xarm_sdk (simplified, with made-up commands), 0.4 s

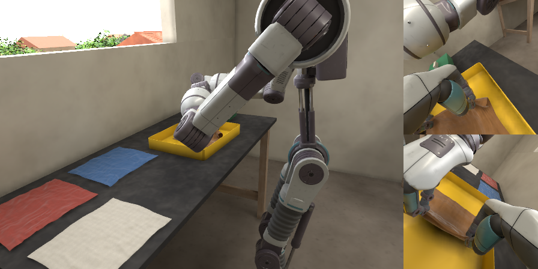R 539 -410 71, 0 0 -100, 25 97 1, 0, tips 21 37 153, 26 57 153, 6 55 152. L 383 -373 69, 1 2 -100, 25 97 2, 0, tips 20 -48 152, 28 -64 155, 7 -56 152. Base. Camera 22 1040 565, 28 -89 -35, -96 -29 -3
right.set_servo_cartesian([538.7, -410.5, 70.5, 179.7, 0.1, 165.6])
right.set_gripper_position(0)
right.move_thumb(20.6, 37.4, 152.6)
right.move_index(26.4, 56.9, 152.7)
right.move_middle(6.2, 55.5, 152.3)
left.set_servo_cartesian([383.2, -373.2, 69.4, 179.0, 0.2, 165.7])
left.set_gripper_position(0)
left.move_thumb(19.9, -47.6, 152.0)
left.move_index(27.9, -64.0, 154.6)
left.move_middle(6.5, -56.2, 152.3)
base.move(0.0, 0.0, 0.0)

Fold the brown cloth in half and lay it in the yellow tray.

right.set_servo_cartesian([532.6, -441.3, 52.8, 179.8, 0.1, 165.6])
right.move_thumb(23.6, 59.5, 145.8)
right.move_index(28.3, 44.5, 147.2)
right.move_middle(6.6, 52.3, 150.6)
left.set_servo_cartesian([377.3, -403.8, 51.3, 179.3, 0.3, 165.8])
left.set_gripper_position(2)
left.move_thumb(24.2, -67.2, 144.5)
left.move_index(28.7, -48.2, 147.8)
left.move_middle(6.1, -52.9, 150.8)
base.move(0.0, -0.1, 0.0)
